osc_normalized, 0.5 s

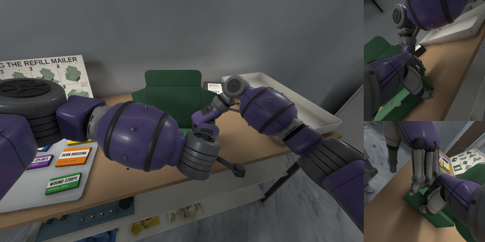R 537 -105 53, 0 2 -100, -11 99 2, 5, tips 11 29 123, 17 52 123, 7 45 63, -10 43 56. L 456 -115 90, 24 -10 -97, -90 35 -26, 57, tips 15 -7 125, 21 -86 125, 2 -73 124, -12 -87 121. Base. Head -4 42. Camera 168 -6 474, 74 -5 -67, -7 -100 0

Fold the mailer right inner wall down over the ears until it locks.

[0.002, -0.001, -0.001, 0.005, -0.003, -0.004, 1.00, -0.003, 0.009, -0.003, 0.000, 0.000, 0.000, 0.000, 0.000, 0.000, 0.000, 0.000, 0.000, -0.001, 0.041, -0.021, -0.001, -0.002, -0.148, -0.34, 0.000, 0.000, 0.000, 0.000, 0.000, 0.000, 0.006, -0.049, 0.005, 0.000, 0.000, 0.000, 0.000, 0.000, 0.000, 0.000, 0.000]
